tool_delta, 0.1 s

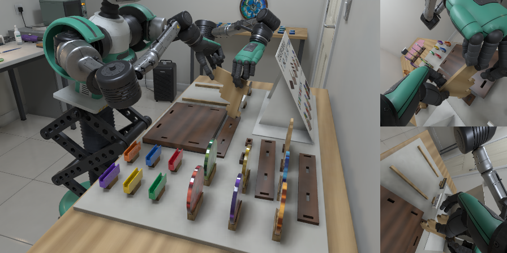R 88 335 1047, 42 86 -28, 48 5 88, 36, tips 15 21 125, 24 72 126, 7 72 125, -10 41 65, -22 39 59. L 171 343 978, -3 100 -3, 66 4 75, 3, tips 15 -37 124, 23 -55 125, 6 -55 125, -10 -42 56, -22 -42 51. Base. Camera 501, 0 46 89, 100 -1 0

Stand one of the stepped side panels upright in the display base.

R498499500502482505499t500500500i500500500m500500501r500501500l500500500 L500500500500500500497t502481493i499510496m499509495r499501501l501501501 B500500500
